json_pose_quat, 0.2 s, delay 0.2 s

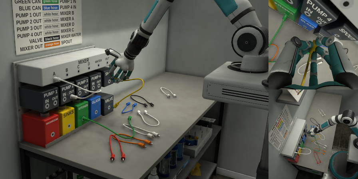R 687 -61 242, 56 -7 -83, -31 -94 -14, 13, tips 0 -14 144, 19 -6 146, 8 10 143, -8 14 144, -15 -7 144. Base. Camera -115 1213 641, 46 -84 -29, -87 -49 3
{"arm": {"position": [0.687, -0.061, 0.242], "rotation": [0.019, -0.940, 0.173, -0.293], "gripper": 0.013, "thumb": [0.000, -0.014, 0.144], "index": [0.019, -0.006, 0.146], "middle": [0.008, 0.010, 0.143], "ring": [-0.008, 0.014, 0.144], "little": [-0.015, -0.007, 0.144]}, "base": [0.000, 0.000, 0.000]}

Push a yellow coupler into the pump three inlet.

{"arm": {"position": [0.715, 0.045, 0.224], "rotation": [0.015, -0.942, 0.095, -0.322], "gripper": 0.000, "thumb": [0.000, -0.005, 0.138], "index": [0.000, 0.000, 0.135], "middle": [0.000, 0.000, 0.135], "ring": [-0.001, 0.002, 0.135], "little": [0.000, 0.000, 0.135]}}
